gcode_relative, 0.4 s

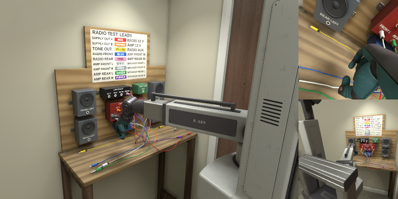R 646 265 957, -11 4 -99, 99 -4 -11, 6, tips 18 30 104, 18 66 105, 6 36 87, -9 32 78, -18 32 70. Base. Camera -273 644 1419, 83 -50 -24, -51 -86 2

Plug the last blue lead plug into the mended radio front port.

G91 G1 X-16.0 Y25.4 Z-72.3 A-1.9 B3.4 C11.8 S6.2
